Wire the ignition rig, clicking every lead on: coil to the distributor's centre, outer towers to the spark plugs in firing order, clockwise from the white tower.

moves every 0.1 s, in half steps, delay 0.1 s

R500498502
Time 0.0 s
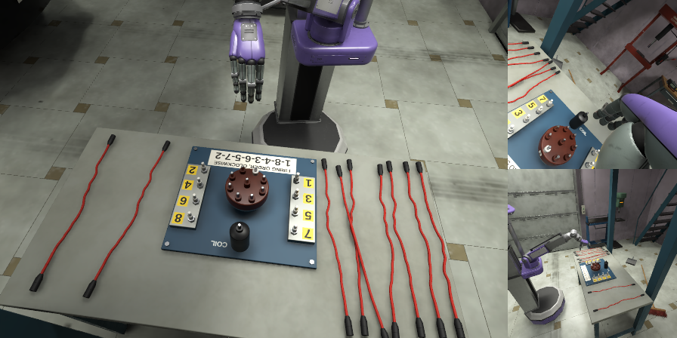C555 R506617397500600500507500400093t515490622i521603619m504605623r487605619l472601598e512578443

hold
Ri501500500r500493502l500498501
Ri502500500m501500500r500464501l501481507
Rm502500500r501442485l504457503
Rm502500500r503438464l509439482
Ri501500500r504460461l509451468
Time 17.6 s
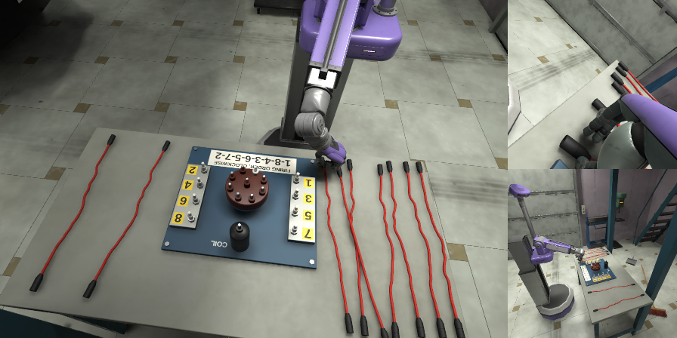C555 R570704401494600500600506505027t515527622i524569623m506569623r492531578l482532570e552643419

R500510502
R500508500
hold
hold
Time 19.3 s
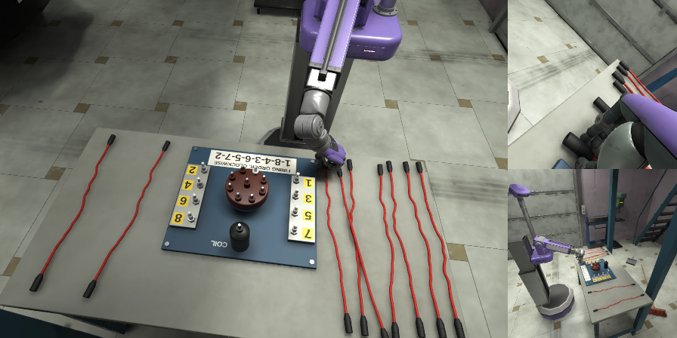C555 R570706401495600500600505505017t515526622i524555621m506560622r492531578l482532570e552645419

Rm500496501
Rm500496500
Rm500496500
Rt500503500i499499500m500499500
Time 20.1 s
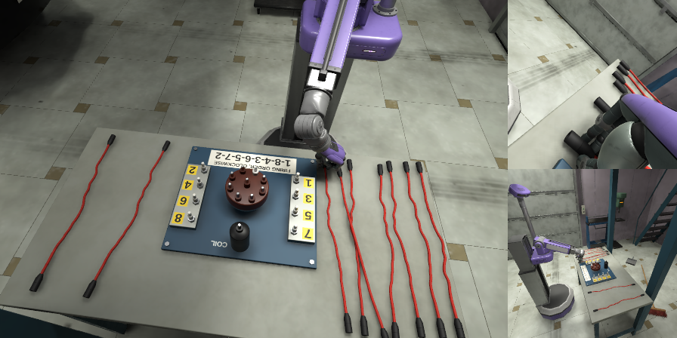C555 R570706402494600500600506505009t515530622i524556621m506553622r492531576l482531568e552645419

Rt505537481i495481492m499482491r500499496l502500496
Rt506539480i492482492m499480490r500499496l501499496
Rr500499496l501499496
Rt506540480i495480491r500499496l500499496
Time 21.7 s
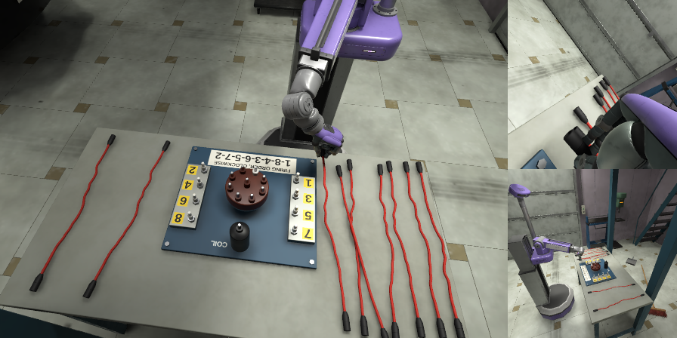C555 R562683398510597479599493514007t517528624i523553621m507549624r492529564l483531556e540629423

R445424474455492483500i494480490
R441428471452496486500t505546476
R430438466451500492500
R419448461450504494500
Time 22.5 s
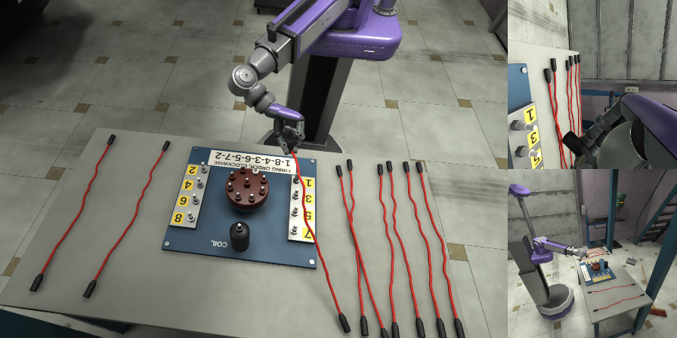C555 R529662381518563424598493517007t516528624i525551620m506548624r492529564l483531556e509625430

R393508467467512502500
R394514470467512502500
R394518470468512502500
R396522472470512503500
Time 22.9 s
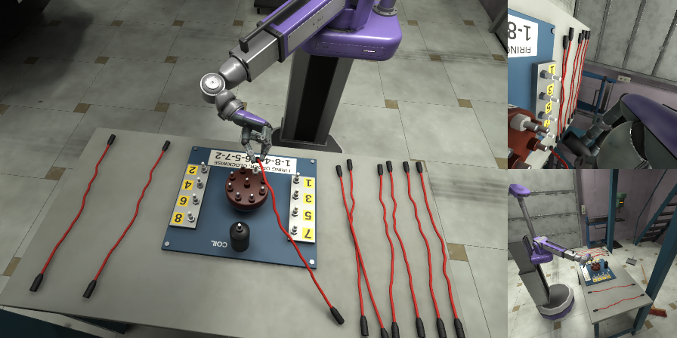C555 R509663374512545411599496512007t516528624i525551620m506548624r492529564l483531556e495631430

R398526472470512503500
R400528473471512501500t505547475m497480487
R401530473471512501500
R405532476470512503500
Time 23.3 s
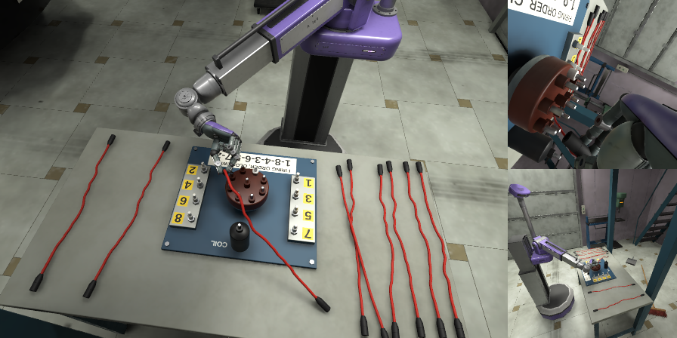C555 R487668367505525403600498504007t516528624i525551620m506549624r492529564l483531556e478643429

R415534479473510501500
R427534480477510502500
R447532483483508502500
R468532486491504502500t505544478i493483491m497482488
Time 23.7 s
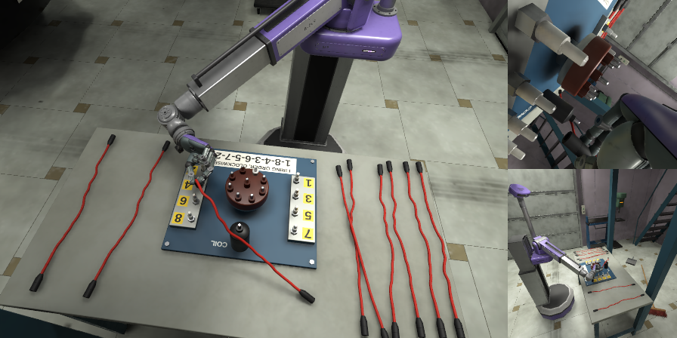C555 R469675362498507400600500498007t516528624i525551620m506549624r492529564l483531556e462658427

R486524490496502501500t504543480i493484492m497483489r500500498
R495510495t503538484i494486494m498485491
hold
Ri493488494
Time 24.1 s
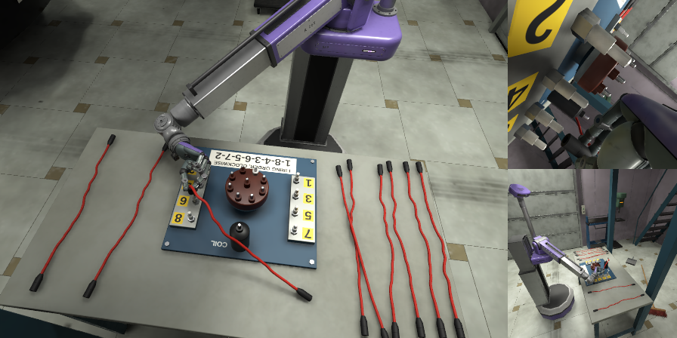C555 R466679360497503400600500497007t514527624i526549619m506549624r492529564l483531556e458664425

hold
hold
hold
R504498501
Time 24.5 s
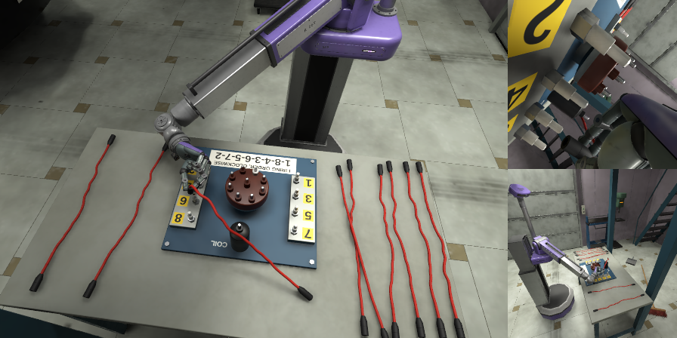C555 R466679360496504400600500496007t513527624i526549619m506549624r492529564l483531556e459664425

hold
hold
hold
hold
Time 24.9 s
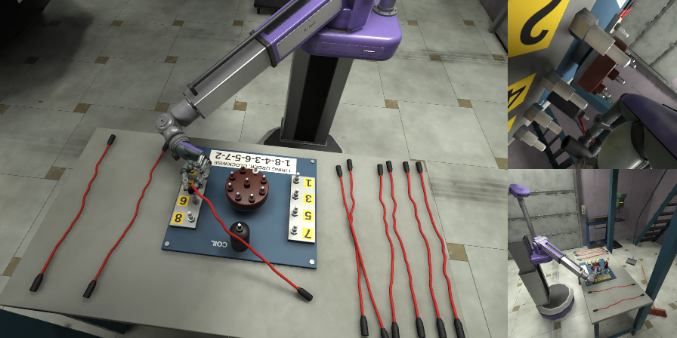C555 R466679360496504400600500496007t513527624i526549619m506549624r492529564l483531556e459664425

R509504498
R514506495
R512506495
R504506499
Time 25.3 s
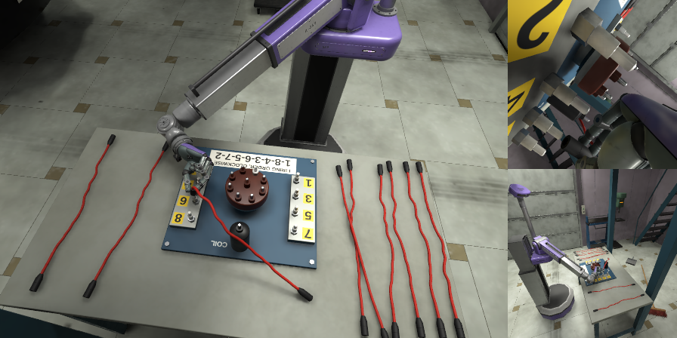C555 R468680360496504400600500496007t513527624i526549619m506549624r492529564l483531556e460665424

R502504500
R502504500
R502506500
R501508502
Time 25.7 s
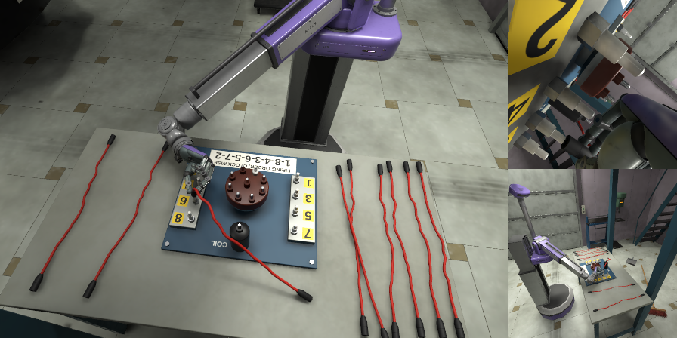C555 R468682359496504400600500496007t513527624i526549619m506549624r492529564l483531556e461667424

R500506502
hold
hold
R502498500
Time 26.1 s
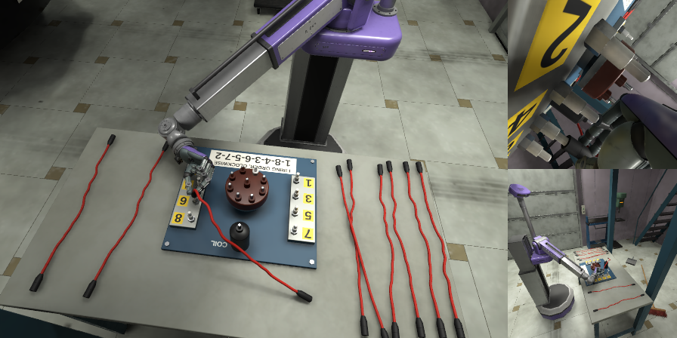C555 R468683360496504400600500496007t513527624i526549619m506549624r492529564l483531556e461667424

hold
hold
R494506509500496490500t508549474i492485492m497479487r500500499
R488512516500494482500t508550474i492484492
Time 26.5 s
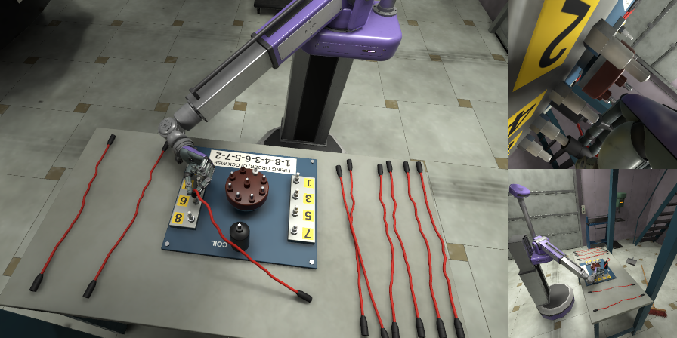C555 R468683360497504400600499497007t513527624i526549619m506549624r492529564l483531556e461667424

R489514512499496485500t509554468i491481490m496476484
R493514504t511557463i491478487m496473481
R495512503t512559458i490475485m495471479
R495512505502500499500
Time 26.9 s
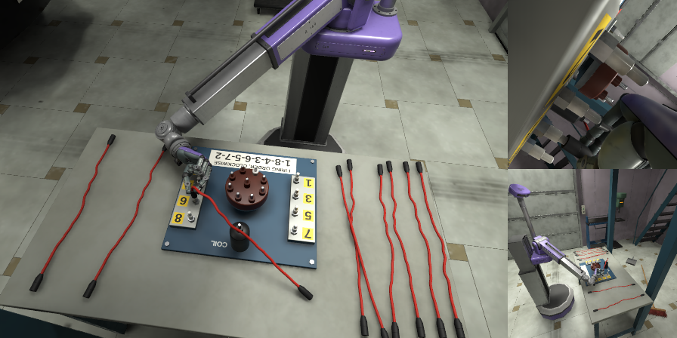C555 R466684361500503400600491500007t512528624i524550620m506549624r492529564l483531556e457671424

R497512505
R499512506t513560457
R499510504
R500510502
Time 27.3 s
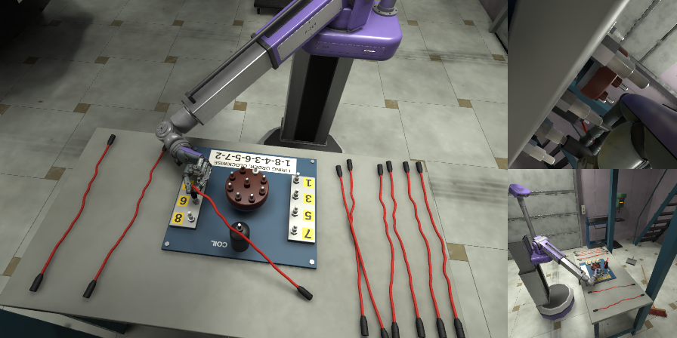C555 R466685361500503400600491500007t512528624i524550620m506549624r492529564l483531556e457672424

hold
R498510501
hold
hold
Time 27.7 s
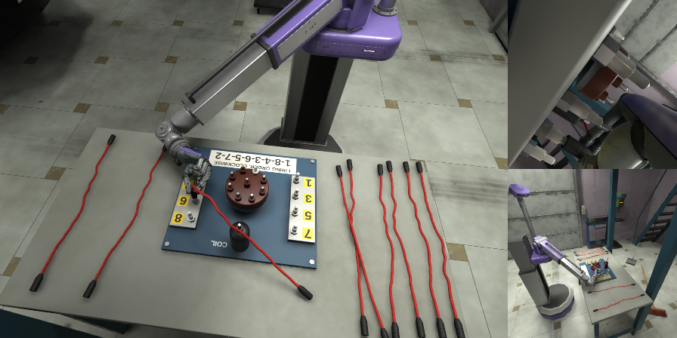C555 R466685361500503400600491500007t512528624i524550620m506549624r492529564l483531556e457672424

hold
hold
hold
hold
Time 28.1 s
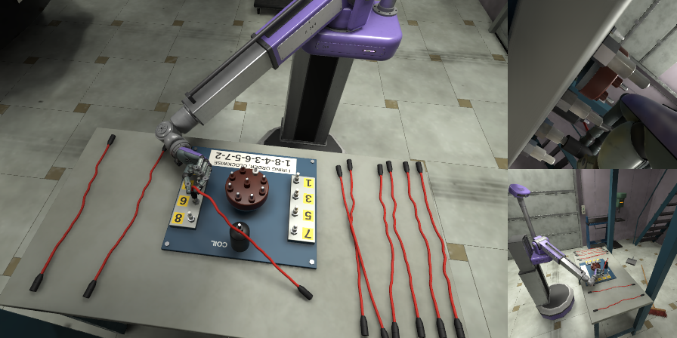C555 R466685361500503400600491500007t512528624i524550620m506549624r492529564l483531556e457672424

R497508503t513560458
R499508504t510554468i493481490m497479485r500500501l500500502
Rt505529488i498497499m499497495r500499505l500500508
R501508504t503505497i500512503m500514499r499501508l500501512
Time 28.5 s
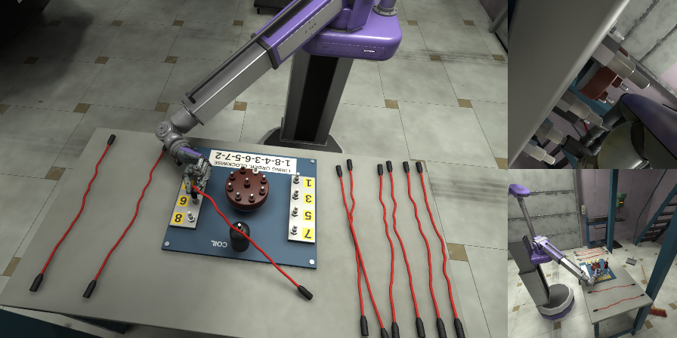C555 R466685361500503400600491500007t512528624i524550620m506550624r492529565l483531557e457672424

Rt503499498i501516503m500517499l499501511
Rt505498498i501517502m500516499r499501504
R500496502501500504500i499509501m500508500r500501503l500500504
R494492500501500511500t503500498i499502499m500501500r500501503l501501504
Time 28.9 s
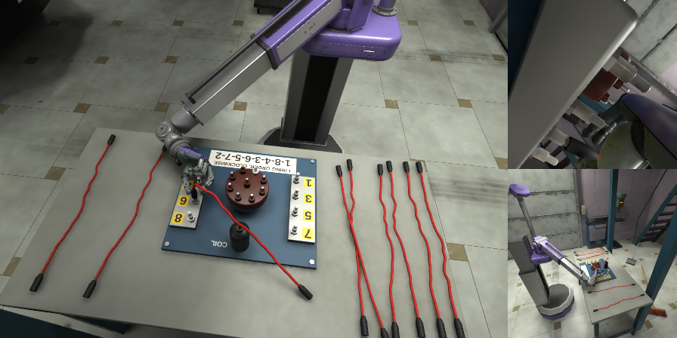C555 R466686362500504400600491500026t515527622i525568624m506568622r491530574l481532568e457672425

R490492500501500513500i499498499l501501502
R492492498500500510500t499500500r500501502l500501502
R496494499500500506500t499500501
hold
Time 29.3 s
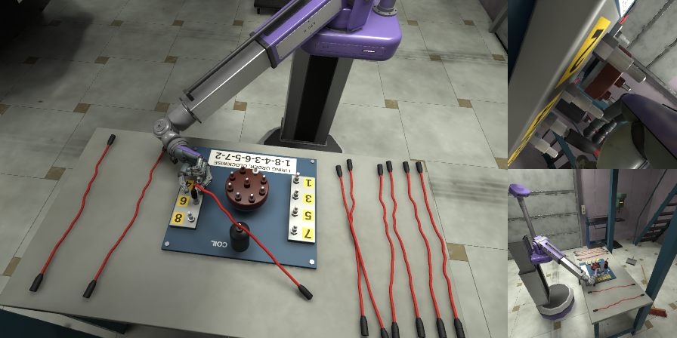C555 R464684361500504400600499500025t516527621i524567623m506567623r492531578l481532570e456669425

Rl501500500
hold
Rt499501500m500499500
Rt499504500i500497500m500496500
hold
Rt500504500i500497500m500496500
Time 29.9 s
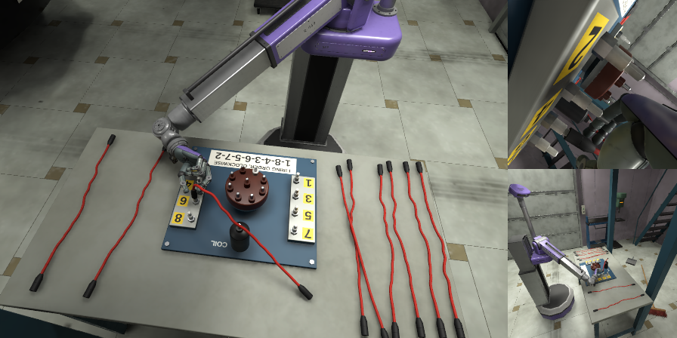C555 R464684361500504400600500500021t515530622i524565623m506565623r492531578l482532570e456669425

Rt500504500i500497500m500496500
Ri500497500m500496500
Rt500504500i500496499m500496500
Rt500504500i500501500m500501500
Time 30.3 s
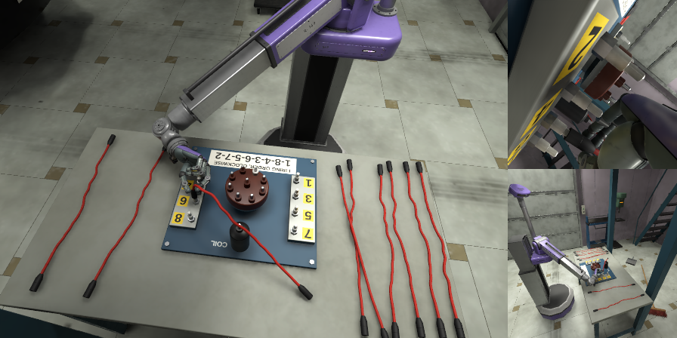C555 R464684361500504400600500500013t515534622i524562623m506561623r492531578l482532570e456669425

Rt500499500i500501500m500499500
Rt502518492i498490497m499490495r500500498l501500499
Rt506535479i497479493m499479489r500499496l501499496
Rt509545466i496472489m498473484l502499496
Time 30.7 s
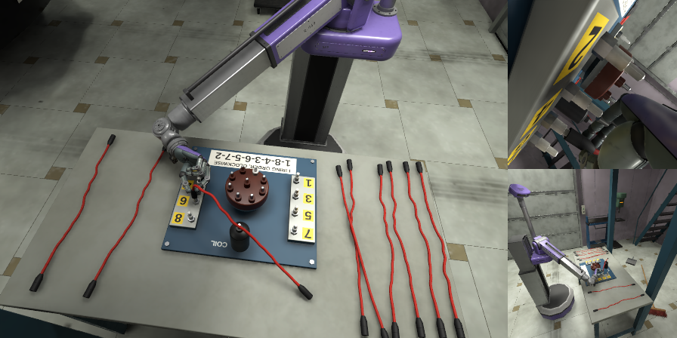C555 R464684361500504400600500500009t515536621i523562622m506560622r492531577l482532570e456669425

Rt509544467r500499496l502499496
Rt509541471i496475490m501477486r500499496l502500496
Rt509542469i497473489m499475485r500499496l501499496
Rt510544467i497471488m498473484r500499496l501499496
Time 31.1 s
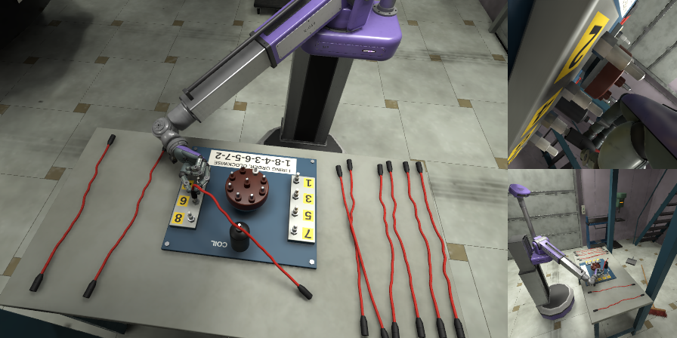C555 R464684361500505400600500500007t514538620i522561622m505559622r492530572l484531563e455669425

Rr500499496l500499496
Rm499472484r500499496
Rt510545466i496470487m498472483r500499496l500500498
Rr500499496l501501498
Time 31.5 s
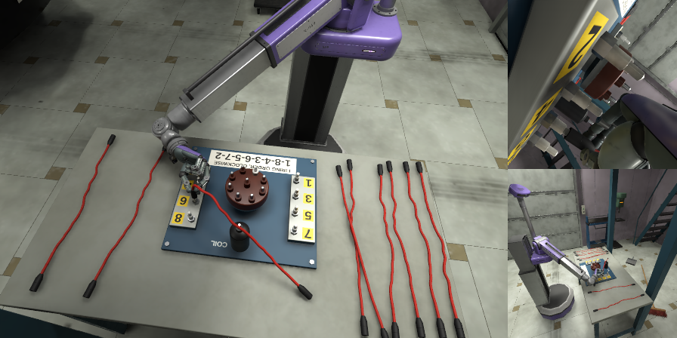C555 R464684361500504400600500500007t514538621i523561622m506559623r492528568l483530559e456668425

R500502500
R500506498
R501512496t510546466m498471483r500500497l500500499
R499516496500500500500
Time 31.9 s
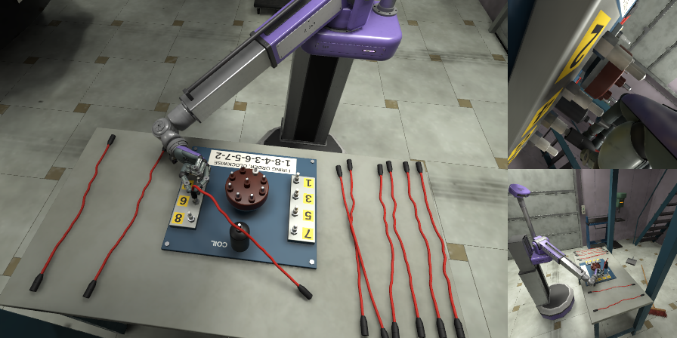C555 R464684361500504400600500500007t514538621i523561622m506559623r492528566l484531557e455669424

R498520493
R496522491
R496524493
R493526496
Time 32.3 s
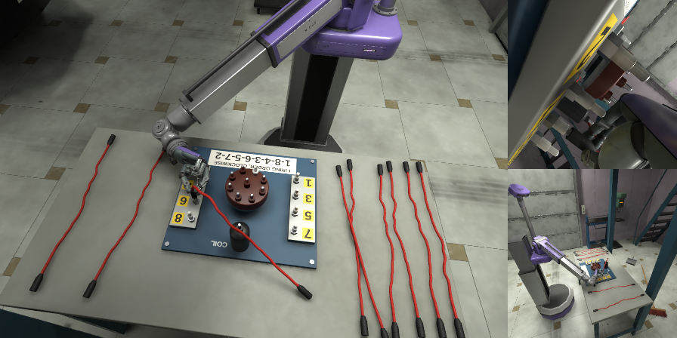C555 R464685361500503400600499500007t513538620i523561622m506559624r492528565l483531556e455670424

R495526497
R497526497
R499526496m498470481r499501498
R501524494
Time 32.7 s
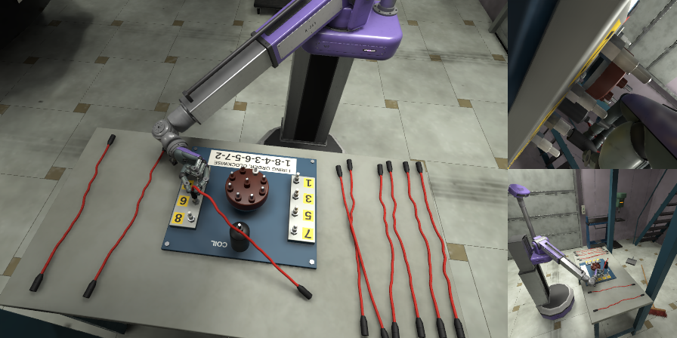C555 R464685361500503400600499500007t511538620i523561622m506559624r492528565l483531556e455671424

R500524494
R495522495
hold
hold
R498524493
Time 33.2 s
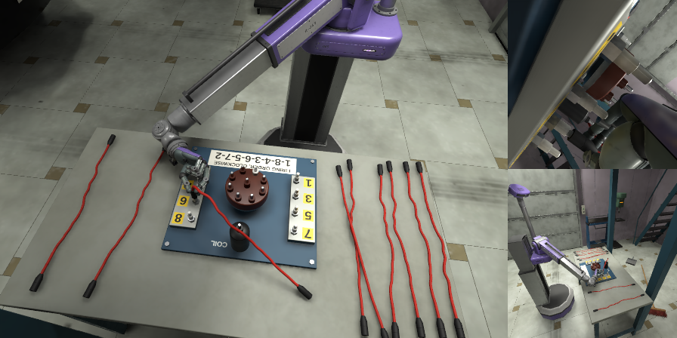C555 R464685361500503400600499500007t510538620i523560622m506559624r492528564l483531556e455671424

R498524491504498501500
R496524493504488501500
R494524492503480503500
R496524493503496503500
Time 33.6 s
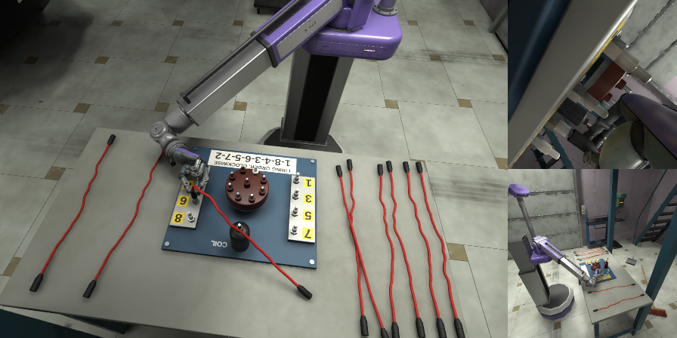C555 R464686361506503400600499506007t509538620i522560622m506559624r492528564l483531556e453672423

R500524492504518501500
R502524492504530501500
R502524492504528501500
R498524491503508503500
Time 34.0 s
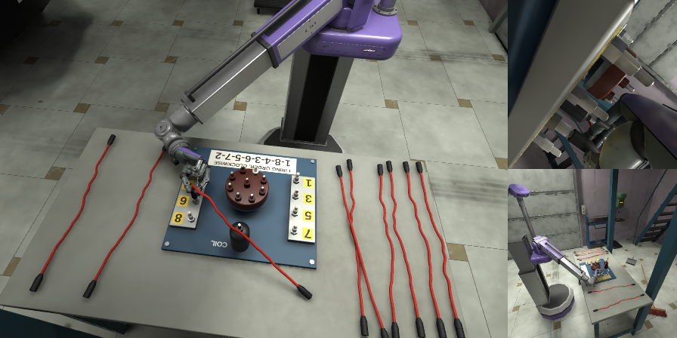C555 R464686361495503400600499495007t509538620i522560622m506559624r492528564l483531556e456672424

R496522493503486503500t515547465i496470486
R493522494504484501500
hold
hold
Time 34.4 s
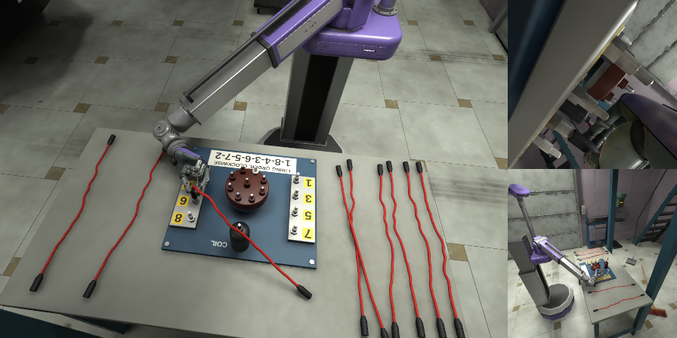C555 R464686361500503400600499500007t509538620i522560622m506559624r492528564l483531556e455672424

R498518493t514547467i496471487l500500501
R500512494t512537478i497478492m499478487r500501502l500501504
R501506496t508513494i500494498m500494495r500502509l500500505
R501502496t506493501i500506501m500506499r500501508l500500511
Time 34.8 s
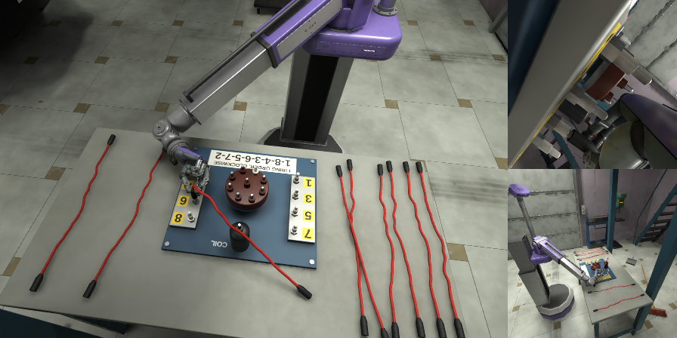C555 R464686361500503400600499500007t510537621i528559622m506559624r492529566l483531558e455671424

Rt505490501i496508501m501508499r500501504l500501511
R500502498t506489502i498507501m501508500r499502507
R501492502500500502500t502493501i498504500m500505500r499501504
R500486506t500499500i499501499m500501500
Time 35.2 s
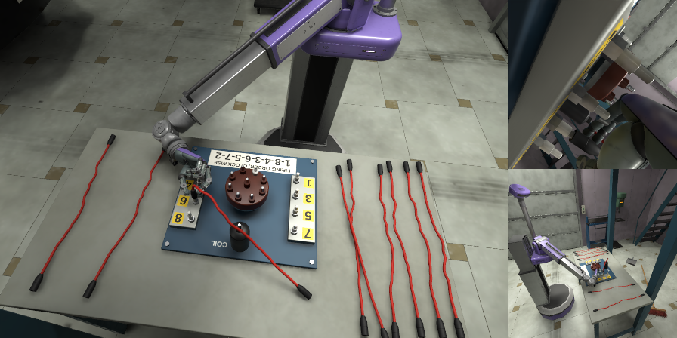C555 R464685361500504400600499500026t516527622i524568623m507568623r491531577l482532569e455670424

Rr500500501l500501502
R501496502i500499500r500500501
Rm500499500
hold
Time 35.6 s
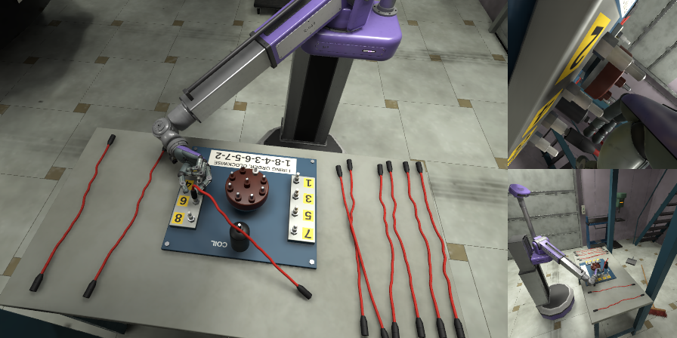C555 R464684361500504400600500500025t515528622i523567623m506568623r491531578l481532570e455669425

Rt500501500i500499500m500499500
Rt500504500i500496500m500496500
Ri500494499m500495500
Rt500504500i500494499
Rt500504500i500495499m500495500
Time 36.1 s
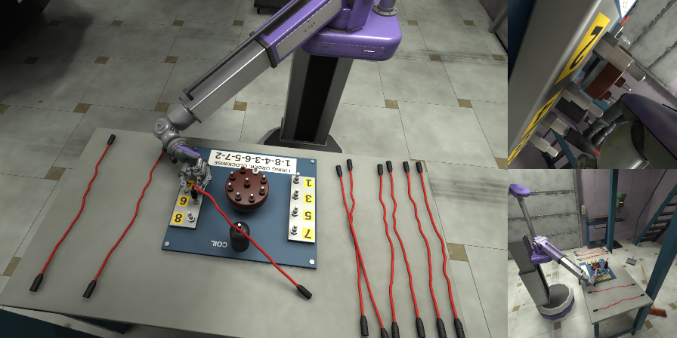C555 R464684361500504400600500500018t515531622i523564623m506564623r491531578l481532570e456669425

Ri500502500m500495500
Rt500503500m500495500
Rt500501500m499500500
Rt502517493i499492498m499491495r500499498l501500499
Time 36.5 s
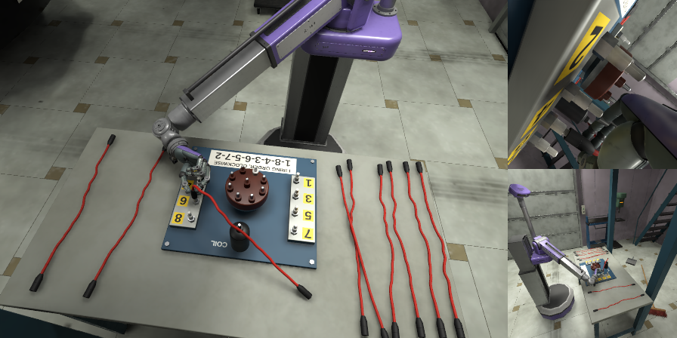C555 R464684361500504400600500500013t515534622i523564623m507560623r491531578l481532570e456669425

Rt504532483i498482495m499483490r500499496l502499496
Rt507542472i497476491m499476486
Rt508542470i496476491m497475486r500499496l502499496
Rt508544467i495475489m496474484r500499496l502500496
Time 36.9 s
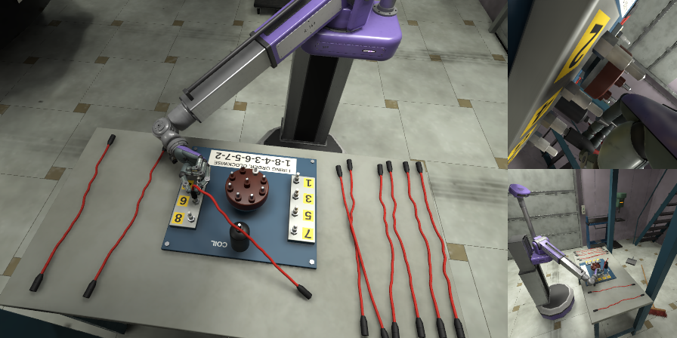C555 R464684361500504400600500500008t515537621i524560622m508558622r491530576l482531567e456669424

R500500502t509544467i494474490r500499496l501500496
Rt509545466i494474489m497473483r500499496l501499496
Ri495472488m498472483r500499496l501499496
Rt510546466m498471483r500499496l501500496
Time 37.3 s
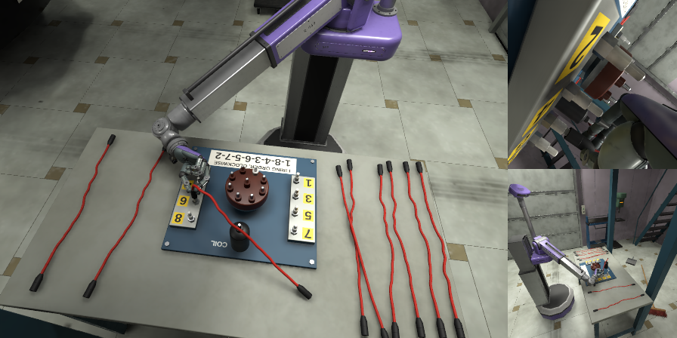C555 R464684361500504400600500500007t514538620i523561622m506558623r492529571l483530562e455669425

Ri496471488r500499496
R502502500i496471487m498471482r500499496
R500508498t510547465m498471482r500500496l500500498
R500512498
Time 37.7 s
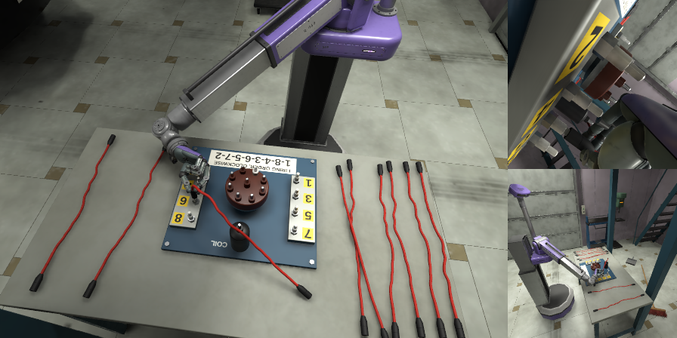C555 R464684361500504400600500500007t514537621i523560622m506558623r492528568l484531558e455669425

R499516498
R498520493m498470481r500500497
R496524493
R493524494
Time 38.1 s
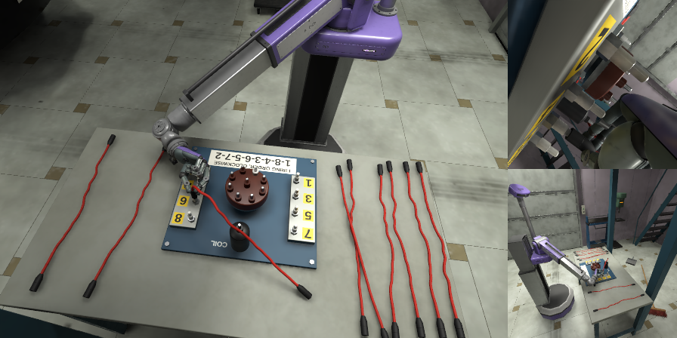C555 R464685361500503400600500500006t513537621i523560622m506558624r492528565l483531556e455670424

R493526496
R494526499
R496526499
R499526498
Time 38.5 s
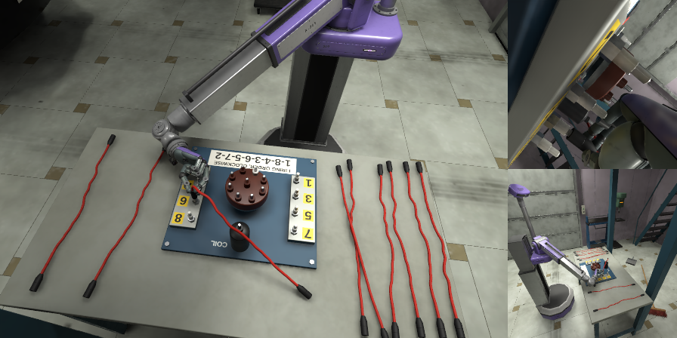C555 R464685361500503400600499500007t511538620i523560622m505559624r492528564l483531556e454671424

R499524496
R497524495
R495524495
hold
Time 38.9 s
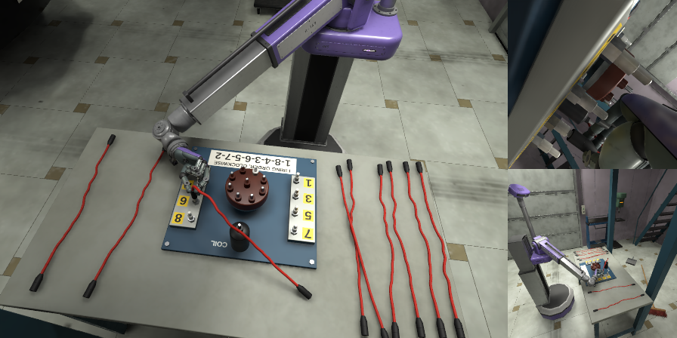C555 R464686361500502400600499500007t510538620i523560622m505559624r492528564l483531556e455671424

hold
hold
R496524493504498501500
R494524492504488501500
R493524494504480501500
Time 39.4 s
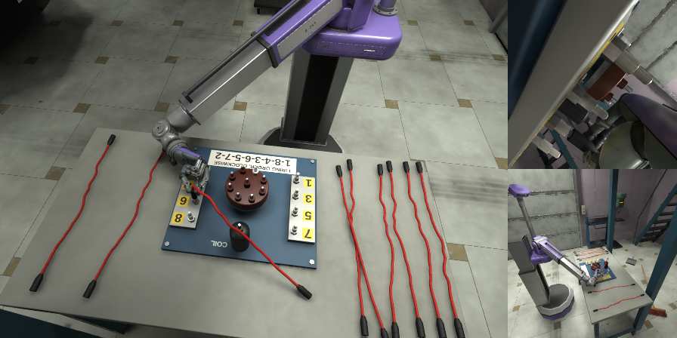C555 R464686361502503400600499502007t510538620i523560622m505559624r492528564l483531556e454671423

R495524495504496501500
R500524494504518501500
R501522494504530501500
R502522492503530503500
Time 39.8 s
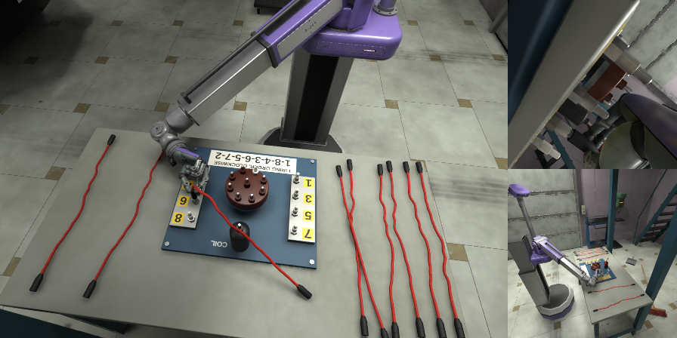C555 R464686361497503400600499497007t510538620i523560622m505559624r492528564l483531556e456672425

R498522493503508503500
R493522494504486501500
R493522494504484501500
hold
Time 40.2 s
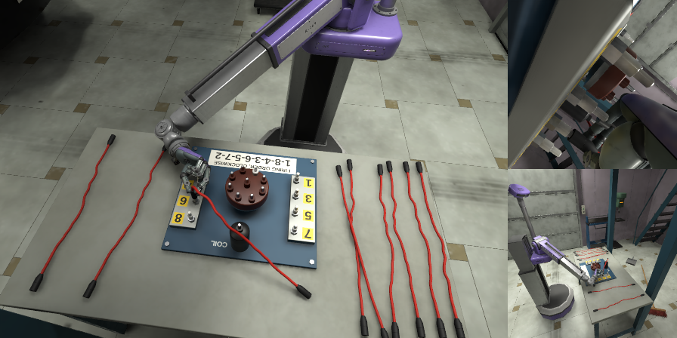C555 R464686361498503400600499498007t510538620i523560622m505559624r492528564l483531556e456671425

hold
R498524491
R499524489
R494524490
R491524494
